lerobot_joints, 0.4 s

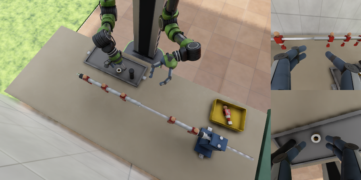R joints -27 12 107 -149 91 -44, 476 50 62, -1 1 -100, -18 -98 -1, 52, tips 0 -35 145, 12 34 146, -12 34 147. L joints 42 -9 125 78 -101 37, 497 313 179, 92 -19 -34, -20 -98 0, 51, tips 0 35 145, 12 -34 147, -12 -34 147. Torso joints 574. Base. Camera 838 361 889, -31 -16 -94, -45 89 -1
{"right_j1.pos": -27.3, "right_j2.pos": 11.6, "right_j3.pos": 106.8, "right_j4.pos": -148.9, "right_j5.pos": 90.9, "right_j6.pos": -43.8, "right_grip.pos": 41, "right_thumb_x.pos": 0.0, "right_thumb_y.pos": -35.0, "right_thumb_z.pos": 145.2, "right_index_x.pos": 11.5, "right_index_y.pos": 33.6, "right_index_z.pos": 146.3, "right_middle_x.pos": -11.5, "right_middle_y.pos": 34.3, "right_middle_z.pos": 146.9, "left_j1.pos": 42.0, "left_j2.pos": -9.2, "left_j3.pos": 125.2, "left_j4.pos": 78.5, "left_j5.pos": -101.1, "left_j6.pos": 37.2, "left_grip.pos": 41, "left_thumb_x.pos": 0.0, "left_thumb_y.pos": 34.7, "left_thumb_z.pos": 145.4, "left_index_x.pos": 11.5, "left_index_y.pos": -33.6, "left_index_z.pos": 147.1, "left_middle_x.pos": -11.5, "left_middle_y.pos": -33.6, "left_middle_z.pos": 146.6, "t1.pos": 573.9, "forward.pos": 0.0, "left.pos": 0.0, "turn_left.pos": 0.0}

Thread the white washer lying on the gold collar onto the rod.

{"right_j1.pos": -27.9, "right_j2.pos": 11.4, "right_j3.pos": 106.8, "right_j4.pos": -149.7, "right_j5.pos": 90.5, "right_j6.pos": -44.1, "right_grip.pos": 41, "right_thumb_x.pos": 0.0, "right_thumb_y.pos": -34.5, "right_thumb_z.pos": 145.2, "right_index_x.pos": 11.5, "right_index_y.pos": 33.0, "right_index_z.pos": 146.3, "right_middle_x.pos": -11.5, "right_middle_y.pos": 33.8, "right_middle_z.pos": 146.8, "left_j1.pos": 42.0, "left_j2.pos": -9.2, "left_j3.pos": 125.2, "left_j4.pos": 78.5, "left_j5.pos": -101.1, "left_j6.pos": 37.2, "left_grip.pos": 41, "left_thumb_x.pos": 0.0, "left_thumb_y.pos": 34.7, "left_thumb_z.pos": 145.2, "left_index_x.pos": 11.5, "left_index_y.pos": -34.3, "left_index_z.pos": 147.0, "left_middle_x.pos": -11.5, "left_middle_y.pos": -33.6, "left_middle_z.pos": 146.5, "t1.pos": 573.9, "forward.pos": 0.0, "left.pos": 0.0, "turn_left.pos": 0.0}
